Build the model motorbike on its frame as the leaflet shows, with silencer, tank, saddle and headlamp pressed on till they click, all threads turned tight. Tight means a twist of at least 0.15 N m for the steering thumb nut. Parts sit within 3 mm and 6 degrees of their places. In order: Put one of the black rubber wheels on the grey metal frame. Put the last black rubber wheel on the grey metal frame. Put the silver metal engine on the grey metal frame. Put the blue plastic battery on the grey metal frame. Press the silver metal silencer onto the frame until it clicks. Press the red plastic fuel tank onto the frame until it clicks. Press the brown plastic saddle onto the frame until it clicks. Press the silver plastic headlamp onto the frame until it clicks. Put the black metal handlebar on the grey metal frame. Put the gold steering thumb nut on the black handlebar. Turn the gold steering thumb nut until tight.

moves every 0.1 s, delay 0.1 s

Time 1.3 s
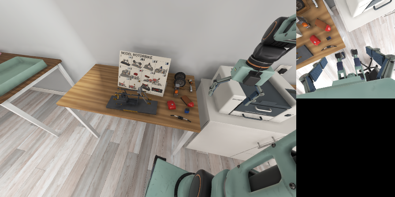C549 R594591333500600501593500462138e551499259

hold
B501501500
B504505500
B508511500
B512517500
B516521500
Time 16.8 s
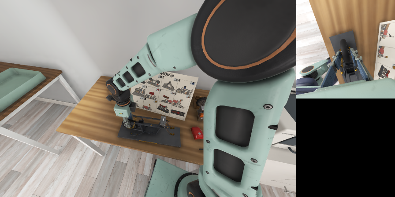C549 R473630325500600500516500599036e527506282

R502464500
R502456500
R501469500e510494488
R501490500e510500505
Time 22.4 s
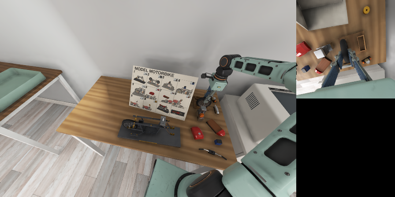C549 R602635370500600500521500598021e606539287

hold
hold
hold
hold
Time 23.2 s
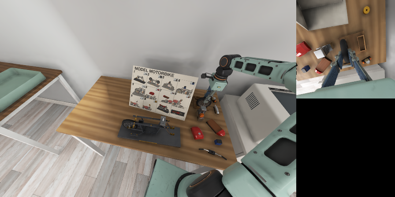C549 R602635370500600500521500598021e606539287

hold
hold
hold
hold
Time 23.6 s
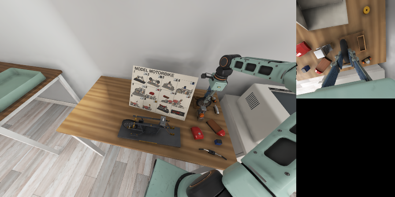C549 R602635370500600500521500598021e606539287

hold
hold
hold
hold
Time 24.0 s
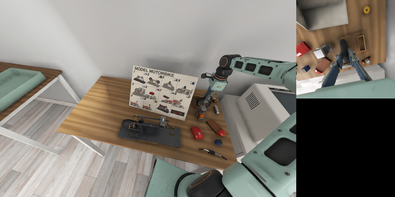C549 R602635370500600500521500598021e606539287

hold
hold
hold
hold
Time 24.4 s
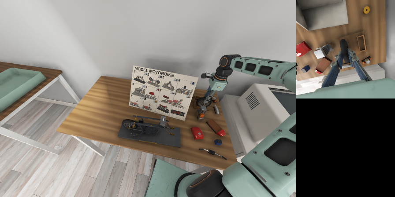C549 R602635370500600500521500598021e606539287

hold
hold
hold
hold
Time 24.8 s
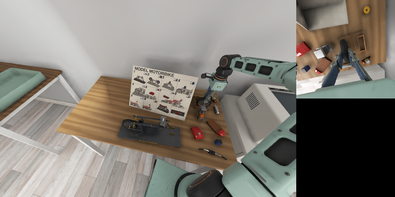C549 R602635370500600500521500598021e606539287

hold
hold
hold
hold
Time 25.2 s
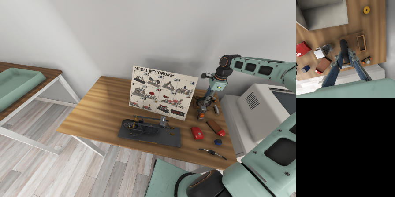C549 R602635370500600500521500598021e606539287

hold
hold
hold
hold
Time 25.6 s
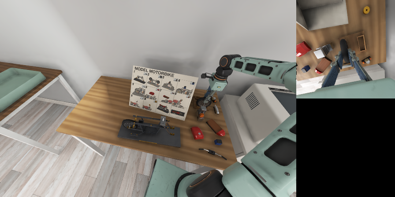C549 R602635370500600500521500598021e606539287

hold
hold
hold
Re492491502
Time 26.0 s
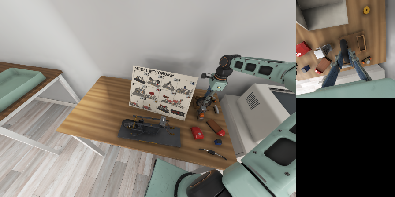C549 R602635370500600500521500598021e606539287

Re482482505
R500500500e477480507
Re477482507
Re477484508
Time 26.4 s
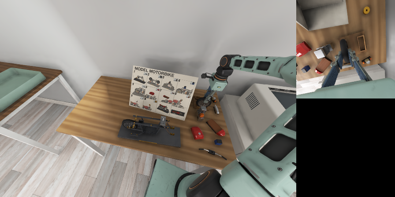C549 R602635370499600500521500598021e598532289

R500501499e476485509
Re476487509
Re477489510
Re477491510
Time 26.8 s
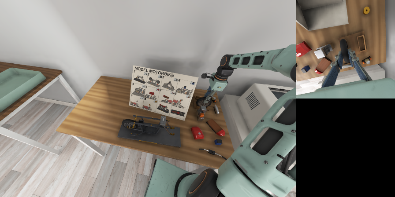C549 R602635370499600500521500598021e588526293

R501500500e479492509
R501493500e486494504
R500483500499501499500
R498467497500504500500
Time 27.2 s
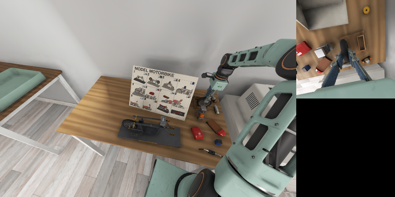C549 R602631370500600500522500598021e581523294

R495455495500509500500
R487453488500520500500
R479458481500530500500
R474468475499538500500
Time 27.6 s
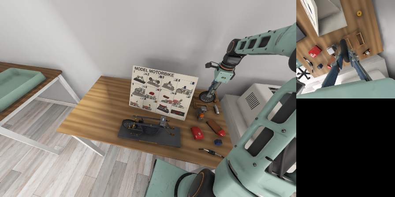C549 R597612365500600501549499587021e573513285

R472477472499543500500
R470486471499546500500
R468491470499546500500
R469496471499546500500
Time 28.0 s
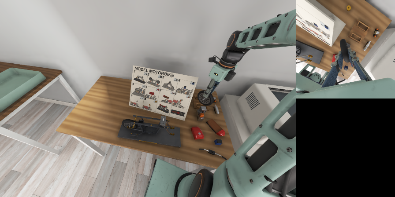C549 R582605351501600501595499530021e559503274

R469499470499547500500
R469501470499547500500
R469503471499547500500
R470505471499546500500
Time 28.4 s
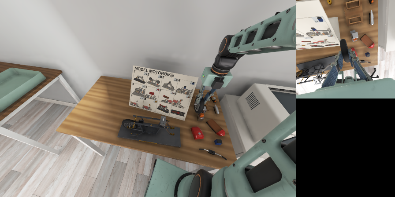C549 R570605340501600500595499469021e549499262

R470507471500547500500
R470508470500547500500
R470509471500546501500
R470511471500545501500
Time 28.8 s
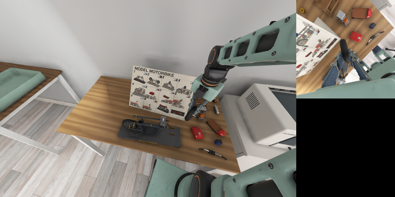C549 R556609327500600500552500415021e543497250

R471512472499545500500
R474512475499540500500
R479512480500531500500
R486510487500522500500
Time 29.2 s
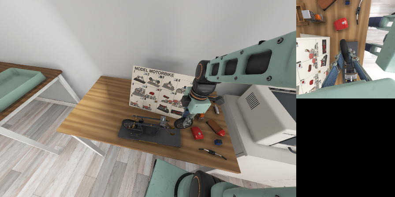C549 R544615315501600500492500400021e538497242

R500500500500500500500
hold
hold
hold
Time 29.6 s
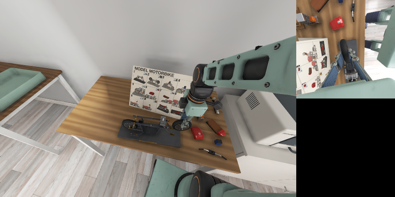C549 R545615316500600500496500400021e538497242

hold
hold
hold
hold
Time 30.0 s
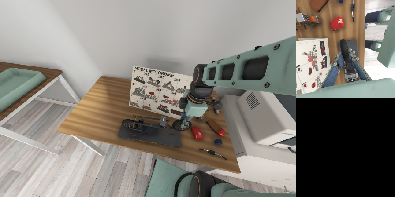C549 R545615316501600500496500400021e538497242

hold
hold
R500500500
Re502494504
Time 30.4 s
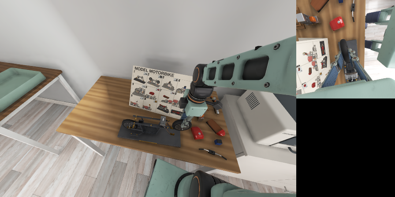C549 R545615316501600500496500400021e538497242

Re503489507
Re503487509
Re503487510
Re504485511
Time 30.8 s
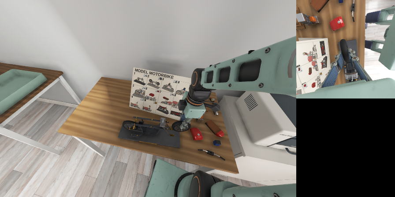C549 R545620316501600500496500400021e540497246

Re505484513
Re506482515
Re507481517
Re507481518
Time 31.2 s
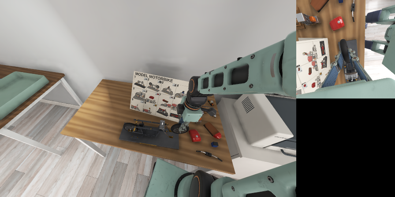C549 R545628316501600500496500400021e542497252

Re507482518
R500500499e507483518
Re507483518
Re507484519
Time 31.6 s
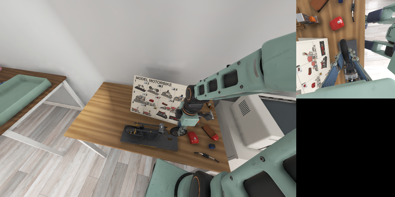C549 R545637316501600500496500400021e545498261

Re507485520
Re507485520
R500499500e506486520
Re505486520
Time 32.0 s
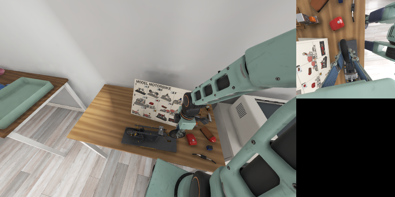C549 R545646316501600500496500400021e548501270

R499499500e504489518
Re502491514
R500499499e501493510
Re501495508
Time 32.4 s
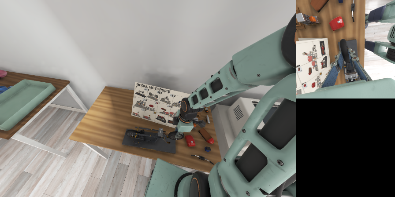C549 R545652316501600500496500400021e550503277

hold
R500499500
hold
hold
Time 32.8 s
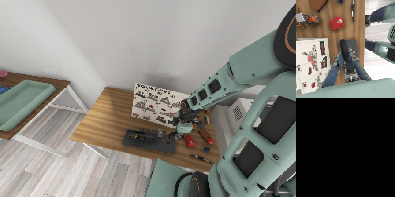C549 R545653316501600500496500400021e550504278

hold
hold
R497502498500504500500
R493506497500508501500
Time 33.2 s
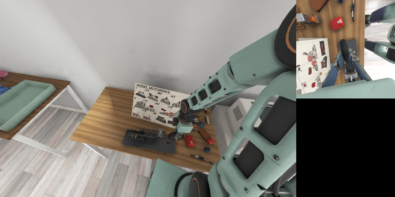C549 R544653316500600500493500400021e549504278

R487511498500509501500
R483514500500506500500
R483517501500503499500
R486518502500501500500
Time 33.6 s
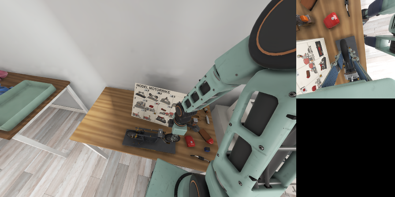C549 R537661315500600500484500401021e545507286

R491516501
R496511501
R499505500
hold
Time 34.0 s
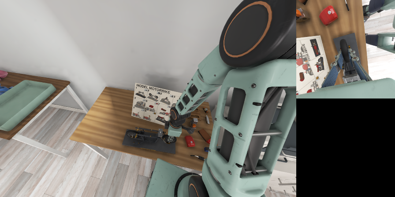C549 R536665316500600500484500401021e542510292

hold
hold
hold
hold
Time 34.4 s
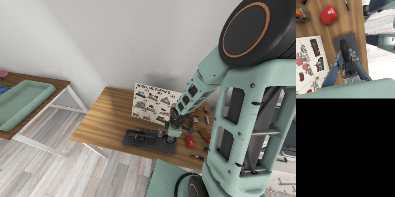C549 R536665316500600500484500401021e542510292

R499503500
R499506500
R500507501
R500507501
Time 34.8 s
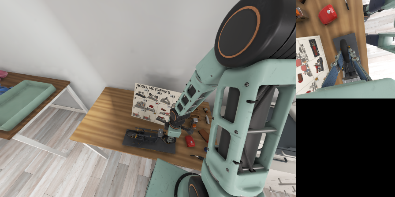C549 R535667316500600500484500401021e541512294

R500508500
R500507500
R500504500
hold
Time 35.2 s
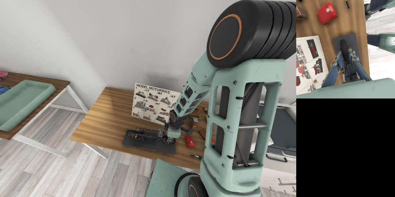C549 R535670316500600500484500401021e540514297

hold
R500501500
R500502500
hold
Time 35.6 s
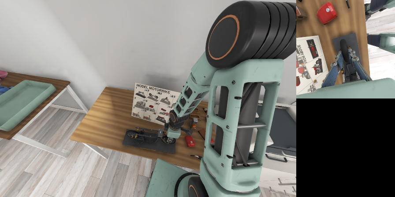C548 R535670316500600500484500401021e540514298

hold
R500501500499500500515
R500500500
hold
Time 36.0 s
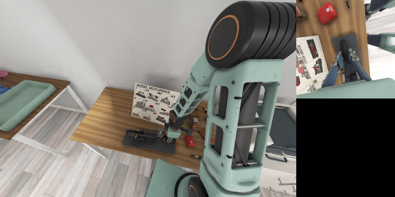C549 R535670316500600500484500401028e540514297

hold
hold
hold
hold
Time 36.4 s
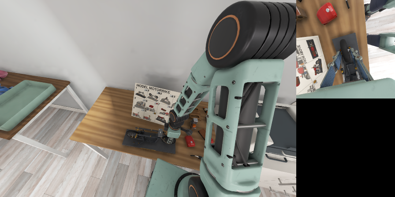C549 R535670316500600500484500401036e540514298

hold
R500492500
R500483500500499500500
R502472499501495500500
